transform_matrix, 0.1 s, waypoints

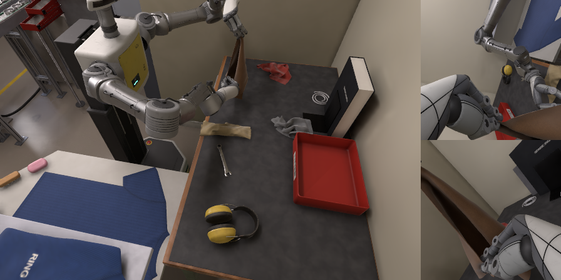R 555 86 1072, -30 93 -21, 95 30 0, 0, tips 17 42 135, 26 51 135, 6 51 135, -11 51 131. L 591 111 1294, 58 -20 -79, 16 98 -13, 0, tips 18 -46 134, 29 -53 135, 6 -53 136, -11 -52 132. Base. Camera 687 -881 1820, -14 61 -78, 98 22 -1
right matrix: -0.061 0.953 -0.295 0.555 0.199 0.302 0.932 0.086 0.978 -0.002 -0.208 1.072; gripper: 0.000; thumb: 0.017 0.042 0.135; index: 0.026 0.051 0.135; middle: 0.006 0.051 0.135; ring: -0.011 0.051 0.131
left matrix: -0.796 0.158 0.584 0.591 0.046 0.978 -0.202 0.111 -0.603 -0.134 -0.786 1.294; gripper: 0.000; thumb: 0.018 -0.046 0.134; index: 0.029 -0.053 0.135; middle: 0.006 -0.053 0.136; ring: -0.011 -0.052 0.132
base: 0.000 0.000 0.000

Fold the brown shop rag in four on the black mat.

right matrix: -0.055 0.957 -0.286 0.555 0.202 0.291 0.935 0.086 0.978 -0.006 -0.209 1.072; thumb: 0.020 0.070 0.124; index: 0.021 0.039 0.130; middle: 0.006 0.044 0.132; ring: -0.011 0.052 0.131
left matrix: -0.807 0.146 0.572 0.597 0.040 0.980 -0.194 0.111 -0.589 -0.134 -0.797 1.278; thumb: 0.020 -0.069 0.124; index: 0.021 -0.038 0.129; middle: 0.006 -0.044 0.132
base: 0.001 0.000 0.000
